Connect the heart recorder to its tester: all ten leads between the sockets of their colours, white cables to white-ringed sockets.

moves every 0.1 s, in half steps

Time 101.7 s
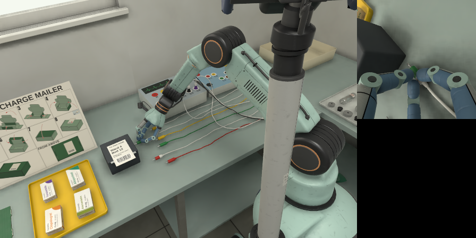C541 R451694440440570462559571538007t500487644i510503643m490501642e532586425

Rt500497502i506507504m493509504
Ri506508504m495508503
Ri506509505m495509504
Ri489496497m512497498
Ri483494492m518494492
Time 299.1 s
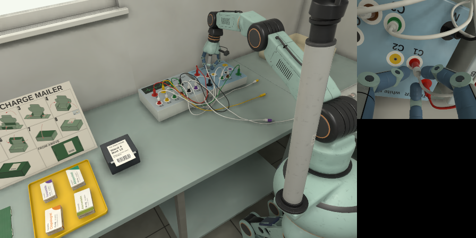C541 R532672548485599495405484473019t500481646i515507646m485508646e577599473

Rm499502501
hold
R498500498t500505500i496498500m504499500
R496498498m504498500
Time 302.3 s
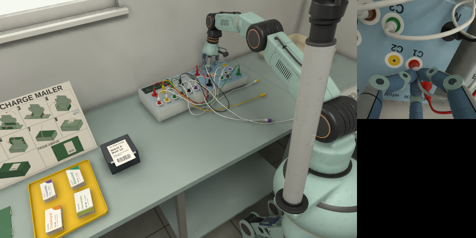C541 R532673548487599496405486473005t500490646i509505646m491505646e576599473

R500460498503502494500t500488500i508506500m491506500
R506438497505504484500t500493501m493504501
R514422495508506473500i503502500
R533426487514506459500m499501500
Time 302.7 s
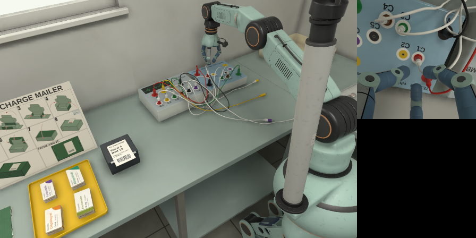C541 R535659547502600501403502475023t500481647i517510647m483510647e574596470

R553438481522506448500
R568458476525500446500
R582478473525494446500
R594492472526486448500
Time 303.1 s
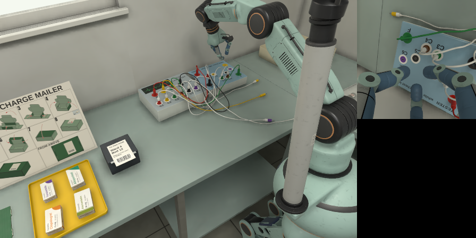C541 R552651543539590520412543479023t500481647i517510646m483510647e573581460

R602500469526478452500
R609506466524468456500
R613512464521460460500
R607526466515452469500
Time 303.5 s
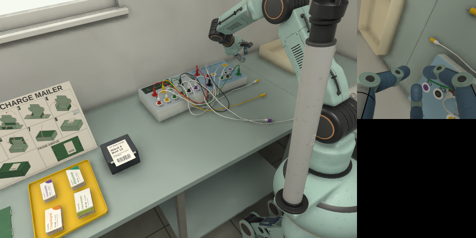C541 R573652538555571544433569472023t500481647i517510646m483510647e579564447

R598544469508446475500
R580566473500446482500
R558582479493448489500
R535594487487452493500
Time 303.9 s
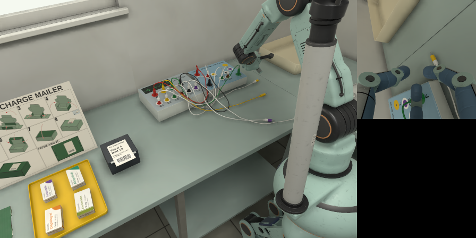C541 R591667533540564566461577449023t500481647i517510646m483510647e588558443

R518594494484460497500
R508584497484468499500
R504566500488476499500
R500538500494486501500
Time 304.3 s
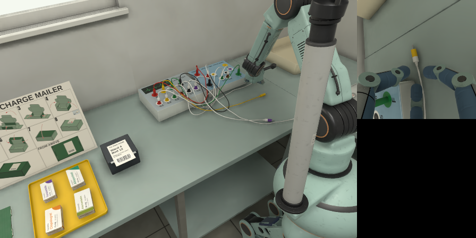C541 R592684533526570566475571435023t500481647i517510646m483510647e589563451

R500512500
hold
hold
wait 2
R500498502
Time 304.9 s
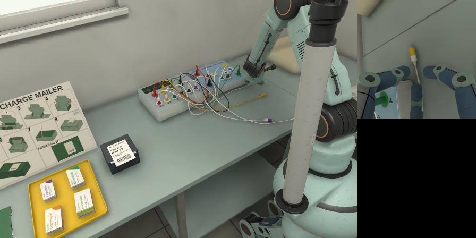C541 R592684533525570567475571434023t500481647i517510646m483510647e589564452

hold
R500498502
hold
hold
hold
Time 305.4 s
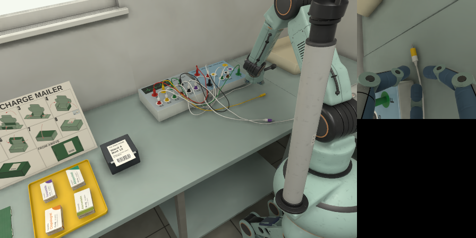C541 R592684533525570567475571435023t500481647i517510646m483510647e590564452

R506508522
R514516543
R518522551
R518524549
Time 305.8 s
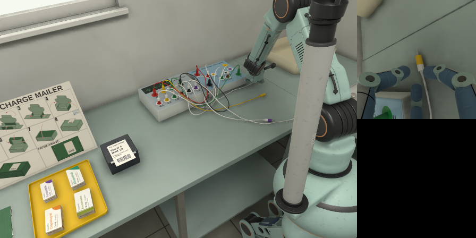C541 R595688542525570566475571434023t500481647i517510646m483510647e590568456

R516526541
R511524531500500500500
R506522518
R503518506
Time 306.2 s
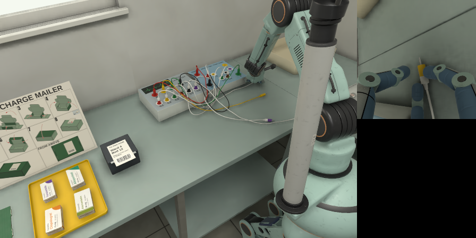C541 R597693547525570566475571434022t500481647i517510646m485510646e591573462

R505512493m497499501
R511506483
R516502475
R519502470m501500500
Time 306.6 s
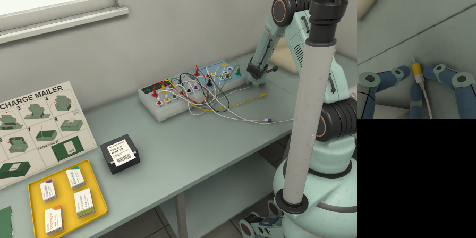C541 R599694544525570566475571434023t500481647i517510646m482509647e592573462

R519500470m501500500
R518498472
R508486481500504500500
R499472490500510500500
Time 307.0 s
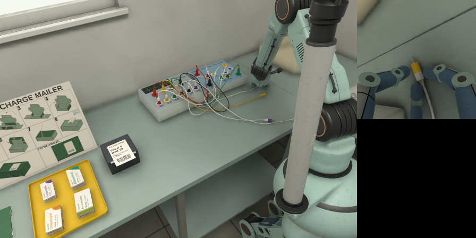C541 R603692538527570566473571435023t500481647i517510646m483509647e593570460

R484462497500520500500
R472462500500530498500
R464462503500538498500
R460464505500540500500
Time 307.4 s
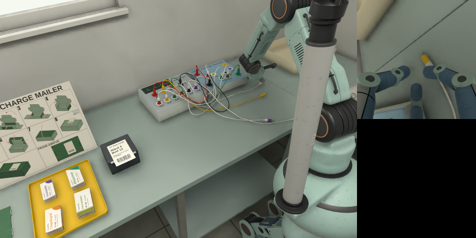C541 R597683538541570558460572443023t500481647i517510646m483509647e588568456

R460466503500540500500
R462470503500538500500
R476482500498526500500
R492496499
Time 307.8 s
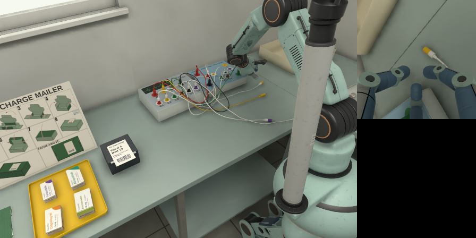C541 R591678538553570548448571453023t500481647i517510646m483509647e583570455

R500500500
hold
R502502502t500502499m501500500
R516518503500498502500t500505498i496497498m505497498
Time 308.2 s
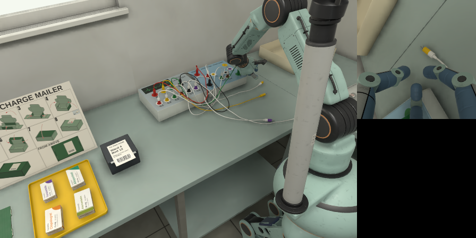C541 R591679539553570547448571453022t500481647i517510646m484509647e582570456

R533534505t500502500i498499500m501499500
R539542507500496500500t500503499i496498499m505497498
R539542507500496500500t500499501i500500501m499501501
R533540505
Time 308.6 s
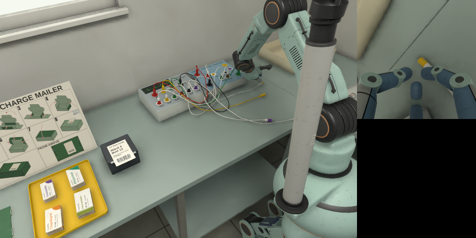C541 R599687540551571549449571452016t500484646i514508646m487508646e585573460

R527538506502498502500
R518530504t500499500
R508524503500498500500
R502522502
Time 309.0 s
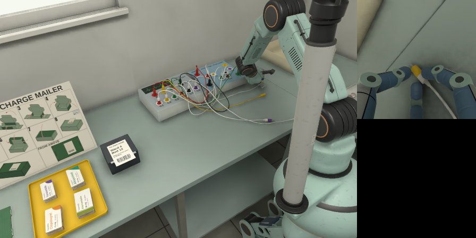C541 R602694541551571549449571451018t500483647i515508646m485509647e586577463

R500518500
R500510500
R502508500i501503501
Rm499504501
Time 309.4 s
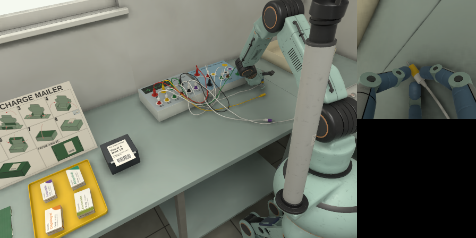C541 R602695541550571550449571451016t500482647i514505645m486505646e586578464

Ri501505502m499505501
Ri490497499m511497498
Ri483493491m518493491
Ri484494492m516494492
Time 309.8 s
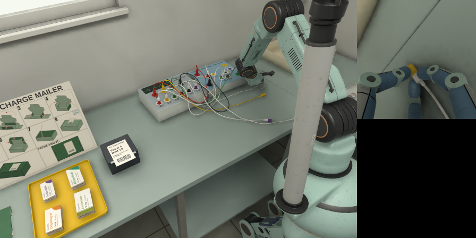C541 R603696541550571550449571451011t500482647i511502645m489502645e586579464

Ri486498492m514498492
Ri486500494m514500494
hold
hold
hold
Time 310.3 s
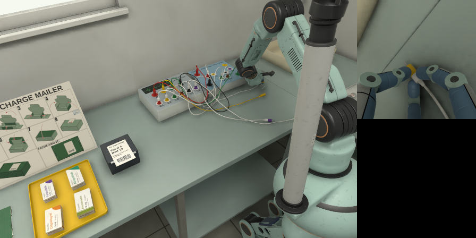C541 R603696541551571550449571451011t500483646i511502645m489502645e586579465

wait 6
R500496500
R500488500
R500482500
R500478498
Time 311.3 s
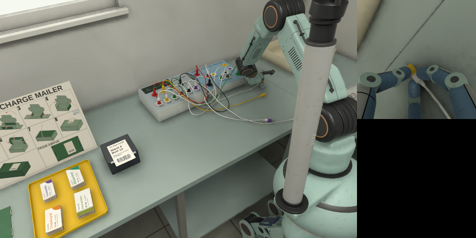C541 R603694541550571550449571451011t500483646i511502645m489502645e586577464

R500472500
R500470500
R500482500
hold
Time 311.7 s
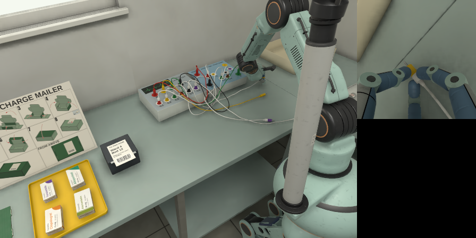C541 R603688541550571550449571451011t500483646i511502645m489502645e587574461

R500500500
hold
R500494500498500502500
R496470500493504511500
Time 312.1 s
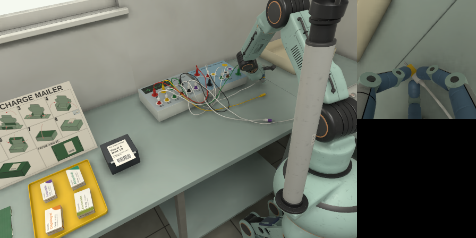C541 R602687541550572548448569450011t500483646i511502645m489502645e587573461

R494442503488506521500
R490418505483508530500
R486406505479510536500
R479408508477512540500
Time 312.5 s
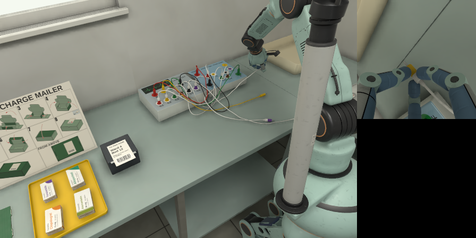C541 R599670541534587535430549447011t500483646i511502645m489503645e594563453

R469414511478512542500
R457426512478510542500
R449438515478510542500
R439450517476512542500
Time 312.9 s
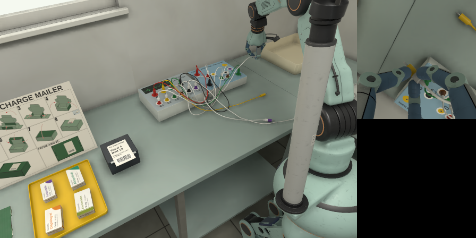C541 R589654544507598518416516448011t500483646i511502645m489503645e598561452

R429462518476512542500
R420476521476510542500
R414490522478510542500
R406500524478512542500
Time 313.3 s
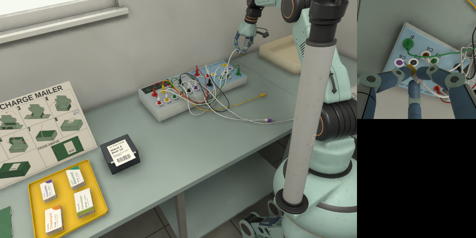C541 R573649547482598503413485454011t500483646i511502645m489503645e598570461

R400508525476512542500
R400516523476512542500
R406526522476512542500
R419542519478510542500
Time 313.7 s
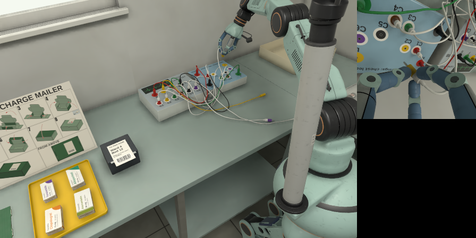C541 R548652552449585488420449468011t500483646i511502645m489503645e596587473

R437560516478510542500
R465574509481510534500
R490582503486508523500
R500568498493504515500
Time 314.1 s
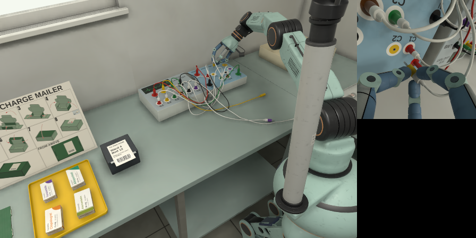C541 R541665553433572482431430479011t500483646i511502645m489503645e597603480

R500546498497502506500
R500524500
hold
hold
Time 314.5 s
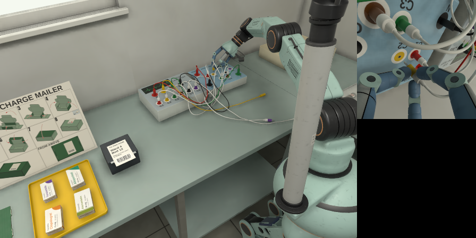C541 R541671553430570482433428480011t500483646i511502645m489503645e598606482

hold
R500508500
R500518500498500498500
R500518500
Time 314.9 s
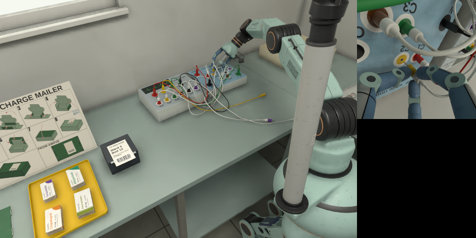C541 R541673553431570481433428481011t500483646i511502645m489503645e598607482

R500512500
R500508500
R500508500
R500506500
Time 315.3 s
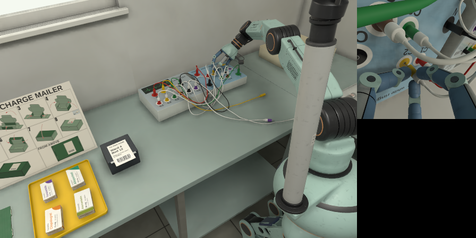C541 R541675553431570481433429481011t500483646i511502645m489503645e598609482

hold
hold
hold
R500504500
R500510500
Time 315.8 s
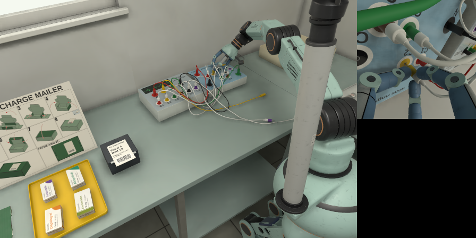C541 R541676553431570481433429481011t500483646i511502645m489503645e598609482

R500512500
R502512502
hold
R500506500
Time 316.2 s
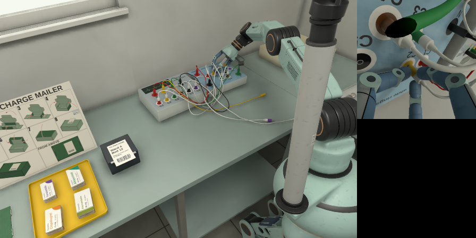C541 R542677553431570481433428481011t500483646i511503645m489504645e598610483

hold
hold
R500504500500500500500i493499497m507498497
R500500500502500498500i499500500m501500500
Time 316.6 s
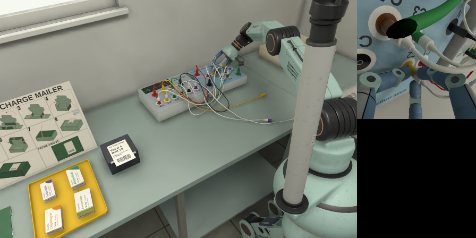C541 R542677553431570481433428481011t500483646i511503645m489504645e598610483

R498494498505500484500t500498500i502501500m498501500
R496490498509500467500t500499500i502501500
R494486497510500457500t500499500
R494484499510500455500
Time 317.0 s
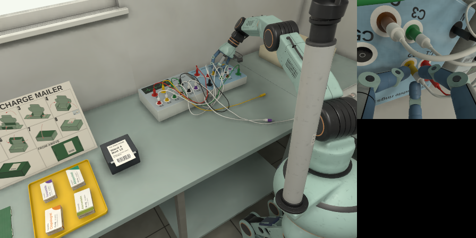C541 R542676553447583485420445478016t500481647i514504645m486505646e593603480

R492486499510500457500m500501500
R492486499512500457500i502502500m498502500
R494488499512500457500i502504501m498503501
R494486501511500461500i502504501m498503501
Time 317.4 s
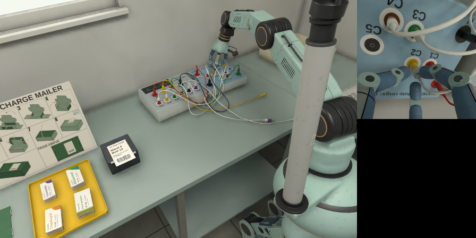C541 R541673553476597494407475474018t500481647i515505646m485507646e584599476

R496492500506500475500i501504501m498502501
R498498500
Rm499501500
Ri501501500
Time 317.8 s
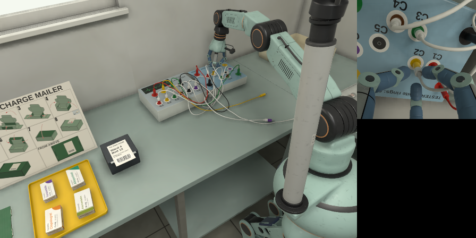C541 R541672553486599496405486474021t500481647i516509646m484509647e581600475

Rt500505500i496498500m504498500
R496500498
R494500497502500498500t500505500m504498500
Rt500505500i496498500m505498500
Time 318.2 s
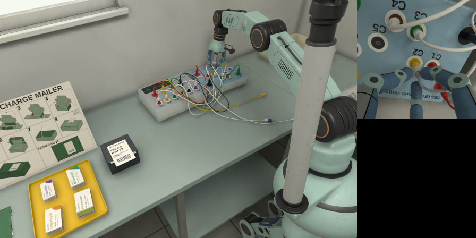C541 R540672553486599496405486474014t500485647i513508647m487507647e580600474

Rt500505500i496498500m504498500
Rt500505500i496498500m504498500
Rt500505500i495497500m505497500
R500506500t500505500i495497500
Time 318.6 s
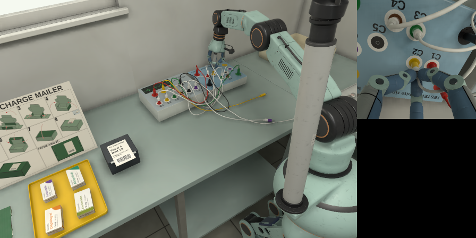C541 R540672553487599497405487473003t500492647i509505647m491505647e580600474

R500512500t500503500i495497500m505497500
R500518500t500504498i495497497m505497497
R500522500t500507496i490494494m510494494
R500526500t500511495i486492491m514491491
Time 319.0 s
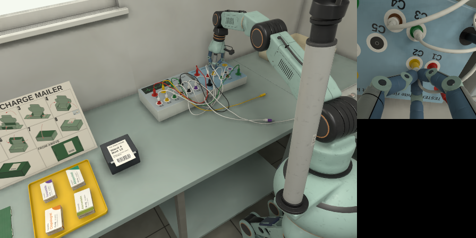C541 R540673553487599498405487473001t500494646i508505647m492505647e580600474

R500528500m514491492
R500526500
R498532498
R498532498
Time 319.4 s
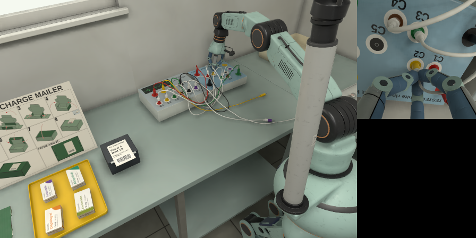C541 R540675553486599498405486473000t500495646i507506647m492506647e580600475

hold
hold
R496522498t500507496i489492493m512491493
R496514498t500506497i490493494m510492494
R496506498t500505497i491493495m509493495
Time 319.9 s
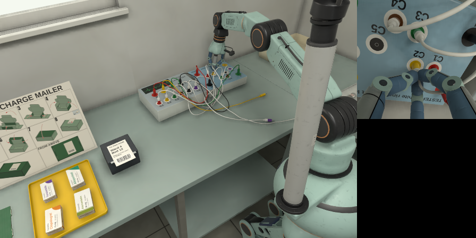C541 R540675553487599498405486473000t500495646i507505647m492506647e580600474

R498498498t500505498i492494496
R498498498m508494496
Rt500505498i492495496
Rm508495496
Ri493496496
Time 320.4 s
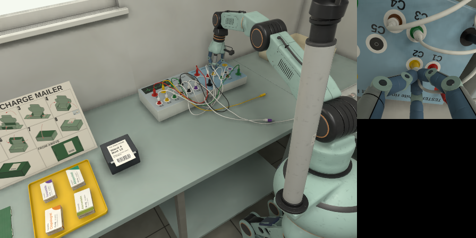C541 R540674553487599497404487474001t500494647i508505648m492505648e580600474

Rt500505498m507495496
R500500500t500501499i497498497m504498497
R500496500t500493499i504502498m497502498
R500482500t500488500i508505499m492504499
R502462498500500498500t500487500i509505499m491505499
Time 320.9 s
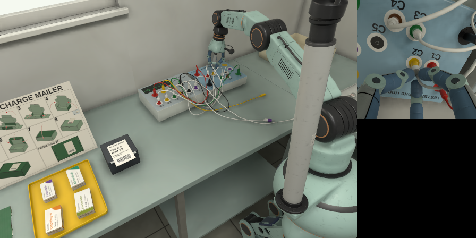C541 R540672553487599497405487473008t500488646i511506646m490506646e580600474

R516448480501500492500t500492500i507504500
R533446459503500486500t500497500i503502500m496502500
R554454431504502480500m499501500
R572470409504504476500
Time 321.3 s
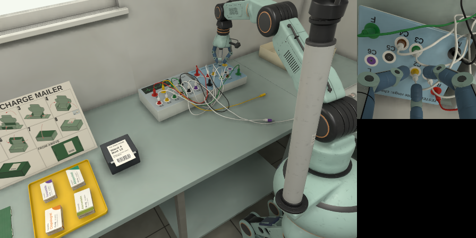C541 R547662544497600499404497474023t500480647i517510646m483510646e582582466

R578482403504504474500
R580492403506502471500
R582500400505502469500
R580504401503504470500
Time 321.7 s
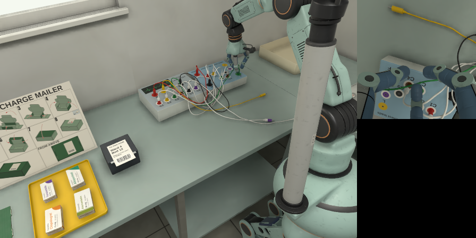C541 R565660523516599504404517477023t500480647i517510646m483510646e587562448

R578510403503504470500
R578516405503502470500
R580520405505502469500
R578522405505504469500
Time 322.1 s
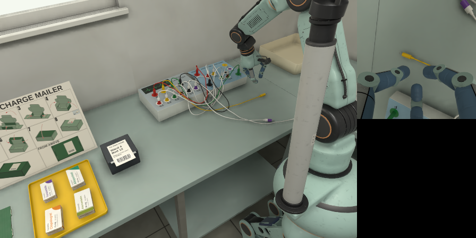C541 R586663500540591508411540480023t500480647i517510646m483510646e591552435

R578524405506504471500
R574528409504504472500
R571536413504504472500
R565546420504504474500
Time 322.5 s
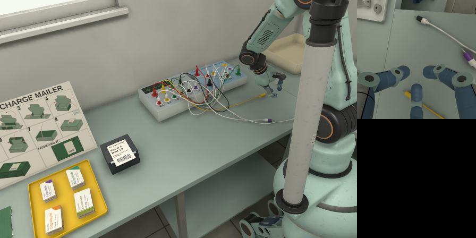C541 R603670480557581510420558485023t500480647i517510646m483510646e592549429

R558556429504504478500
R551562437504502480500
R538558452503502484500
R527550464501502490500
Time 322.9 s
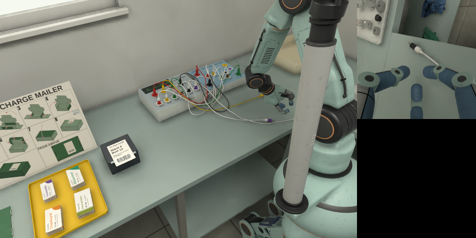C541 R613682468568572511429569488023t500480647i517510646m483510646e587554436

R516530479499502494500
R505510493500500498500
R500500500
hold
